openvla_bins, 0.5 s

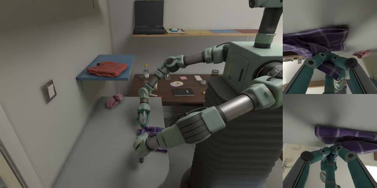R 13 208 1085, -4 92 -40, 90 -13 -41, 1, tips 0 -7 147, 9 4 149, -7 6 149. L 21 275 969, 6 16 99, -93 36 0, 0, tips 0 5 148, 6 -2 149, -9 -7 149. Base. Camera 1543, -2 -88 -48

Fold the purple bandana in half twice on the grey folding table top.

127 129 129 128 131 126 71 128 128 128 128 128 128 128 128 128 127 129 129 127 128 124 74 128 128 128 128 128 128 128 128 128 128 128 128
